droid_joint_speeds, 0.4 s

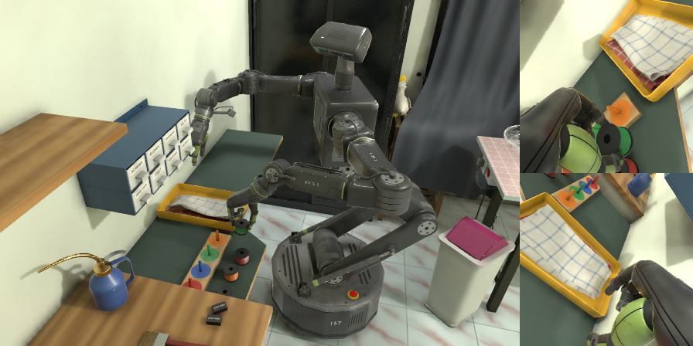R joints 89 19 -83 82 88 -59 -13, 539 42 852, 13 -4 -99, 29 96 0, 36, tips 15 12 124, 15 82 125, 6 44 74, -10 40 66, -21 39 60. L joints 79 99 -82 129 74 -52 10, 380 384 818, 7 15 -99, -92 38 -1, 21, tips 15 -20 124, 14 -70 125, 6 -44 66, -9 -40 59, -21 -40 53. Torso joints 262. Base. Camera 352 1298 1574, -3 -85 -53, -100 3 0

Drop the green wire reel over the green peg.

[0.00, 0.00, 0.00, 0.01, 0.00, 0.00, 0.00, 0.62, 0.000, 0.000, 0.000, 0.000, 0.000, 0.000, 0.000, 0.000, 0.000, 0.000, 0.000, 0.000, 0.000, 0.000, 0.000, -0.03, -0.43, 0.10, -0.72, 0.21, -0.03, -0.39, 0.93, 0.000, 0.000, 0.000, 0.000, 0.000, 0.000, 0.000, -0.003, -0.006, 0.000, -0.003, -0.003, -0.002, -0.005, -0.005, 0.000, 0.000, 0.000, 0.000]
